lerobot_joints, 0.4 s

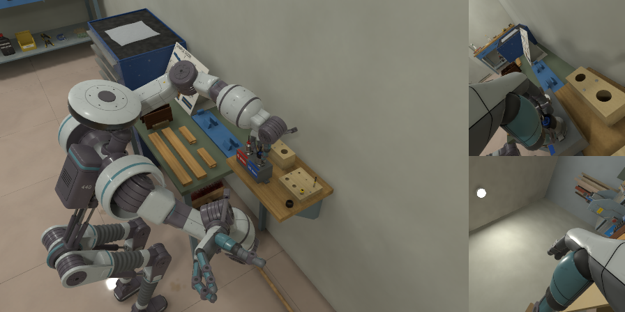R joints 77 33 61 139 -54 -59 67, 109 -776 450, 2 -99 16, -97 2 23, 119, tips 21 -14 152, 30 130 154, 6 130 154. L joints 150 -15 -103 72 104 -114 157, 659 -268 136, 0 -1 -100, -23 -97 1, 28, tips 21 -32 154, 34 -81 155, 9 -82 155. Torso joints 277. Camera -142 -1095 1217, 45 57 -69, 78 -63 -1
{"right_j1.pos": 76.9, "right_j2.pos": 32.6, "right_j3.pos": 61.1, "right_j4.pos": 139.1, "right_j5.pos": -54.1, "right_j6.pos": -59.1, "right_j7.pos": 67.3, "right_grip.pos": 100, "right_thumb_x.pos": 21.3, "right_thumb_y.pos": -13.7, "right_thumb_z.pos": 151.9, "right_index_x.pos": 29.9, "right_index_y.pos": 129.7, "right_index_z.pos": 153.6, "right_middle_x.pos": 5.8, "right_middle_y.pos": 130.4, "right_middle_z.pos": 154.5, "left_j1.pos": 150.1, "left_j2.pos": -14.9, "left_j3.pos": -102.8, "left_j4.pos": 71.8, "left_j5.pos": 104.3, "left_j6.pos": -114.4, "left_j7.pos": 156.8, "left_grip.pos": 24, "left_thumb_x.pos": 20.8, "left_thumb_y.pos": -32.5, "left_thumb_z.pos": 153.5, "left_index_x.pos": 34.0, "left_index_y.pos": -81.0, "left_index_z.pos": 154.9, "left_middle_x.pos": 9.0, "left_middle_y.pos": -81.7, "left_middle_z.pos": 154.6, "t1.pos": 277.1}

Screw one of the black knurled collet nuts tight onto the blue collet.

{"right_j1.pos": 76.9, "right_j2.pos": 32.6, "right_j3.pos": 61.2, "right_j4.pos": 139.1, "right_j5.pos": -54.0, "right_j6.pos": -59.0, "right_j7.pos": 67.3, "right_grip.pos": 100, "right_thumb_x.pos": 21.2, "right_thumb_y.pos": -13.5, "right_thumb_z.pos": 151.9, "right_index_x.pos": 30.0, "right_index_y.pos": 129.5, "right_index_z.pos": 153.6, "right_middle_x.pos": 5.7, "right_middle_y.pos": 130.2, "right_middle_z.pos": 154.5, "left_j1.pos": 148.3, "left_j2.pos": -6.7, "left_j3.pos": -97.2, "left_j4.pos": 88.8, "left_j5.pos": 83.2, "left_j6.pos": -104.5, "left_j7.pos": 126.7, "left_grip.pos": 8, "left_thumb_x.pos": 22.8, "left_thumb_y.pos": -53.4, "left_thumb_z.pos": 147.8, "left_index_x.pos": 32.0, "left_index_y.pos": -72.0, "left_index_z.pos": 151.9, "left_middle_x.pos": 9.0, "left_middle_y.pos": -73.8, "left_middle_z.pos": 150.7, "t1.pos": 276.6}
